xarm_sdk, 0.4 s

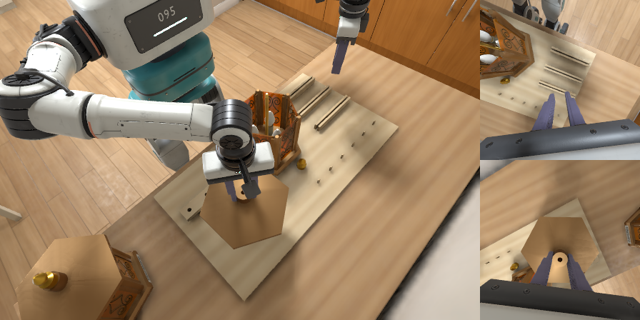R 546 -126 205, 0 0 -100, -54 -84 0, 35. L 430 361 213, 0 0 -100, -55 84 0, 26. Base. Camera 763 -265 781, -43 29 -85, 66 75 -8
right.set_servo_cartesian([545.5, -126.0, 205.5, 179.8, 0.2, -32.8])
right.set_gripper_position(234)
left.set_servo_cartesian([430.5, 361.2, 212.5, 180.0, 0.2, -146.9])
left.set_gripper_position(173)
base.move(0.0, 0.0, 0.0)

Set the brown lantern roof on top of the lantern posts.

right.set_servo_cartesian([529.8, -72.0, 280.1, 180.0, -0.2, -27.0])
right.set_gripper_position(1)
left.set_servo_cartesian([430.2, 361.4, 212.5, 180.0, 0.2, -146.9])
base.move(-0.2, 0.1, 0.0)
